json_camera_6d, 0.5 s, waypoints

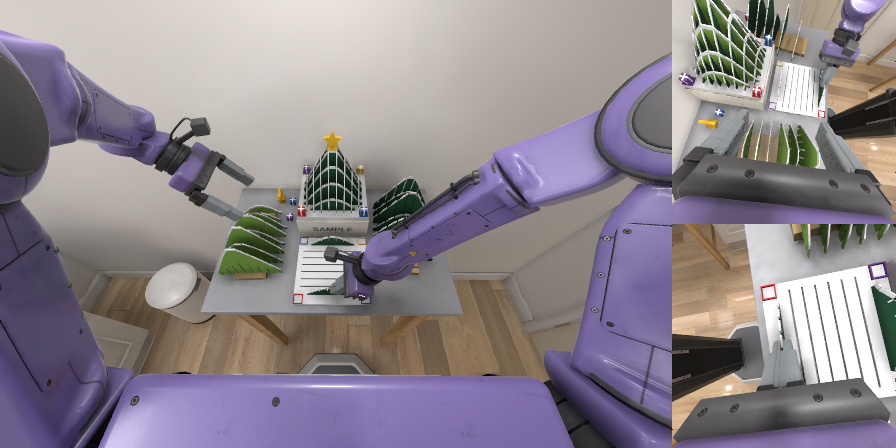R 3 165 575, -48 51 72, 0 -81 58, 2. L -210 -62 499, 65 45 62, -1 81 -58, 94. Base. Head 0 54. Camera 1502, 0 -58 -81
{"right": {"position": [0.003, 0.165, 0.575], "rotation": [-0.879, -0.278, -0.387, 0.002, -0.814, 0.580], "gripper": 0.002}, "left": {"position": [-0.210, -0.062, 0.499], "rotation": [0.763, -0.369, -0.530, -0.010, 0.814, -0.581], "gripper": 0.094}, "base": [0.000, 0.000, 0.000], "head": [0.006, 0.951]}

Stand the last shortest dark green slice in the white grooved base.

{"right": {"position": [0.003, 0.166, 0.576], "rotation": [-0.880, -0.277, -0.387, 0.002, -0.815, 0.579], "gripper": 0.013}, "left": {"position": [-0.210, -0.061, 0.499], "rotation": [0.763, -0.369, -0.530, -0.011, 0.814, -0.581], "gripper": 0.094}, "base": [0.000, 0.000, 0.000], "head": [0.008, 0.949]}
